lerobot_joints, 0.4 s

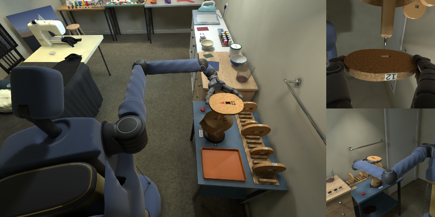R joints 84 6 91 100 40 77 -139, 265 -790 363, -99 10 -4, -10 -99 1, 152, tips 0 -100 172, 15 96 174, -15 102 171. Torso joints 618. Base. Camera -281 -339 1060, 63 -9 -77, -20 -98 -5
{"j1.pos": 84.2, "j2.pos": 5.5, "j3.pos": 90.7, "j4.pos": 99.9, "j5.pos": 40.5, "j6.pos": 77.5, "j7.pos": -139.2, "grip.pos": 100, "thumb_x.pos": 0.0, "thumb_y.pos": -99.9, "thumb_z.pos": 171.6, "index_x.pos": 15.2, "index_y.pos": 95.6, "index_z.pos": 174.1, "middle_x.pos": -15.2, "middle_y.pos": 102.3, "middle_z.pos": 171.3, "t1.pos": 618.1, "forward.pos": 0.0, "left.pos": 0.0, "turn_left.pos": 0.0}

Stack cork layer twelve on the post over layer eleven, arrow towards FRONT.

{"j1.pos": 83.1, "j2.pos": 5.2, "j3.pos": 90.9, "j4.pos": 99.3, "j5.pos": 40.7, "j6.pos": 79.1, "j7.pos": -139.3, "grip.pos": 100, "thumb_x.pos": 0.0, "thumb_y.pos": -80.9, "thumb_z.pos": 179.3, "index_x.pos": 15.2, "index_y.pos": 91.3, "index_z.pos": 176.0, "middle_x.pos": -15.2, "middle_y.pos": 77.2, "middle_z.pos": 181.2, "t1.pos": 618.2, "forward.pos": 0.0, "left.pos": 0.0, "turn_left.pos": 0.0}
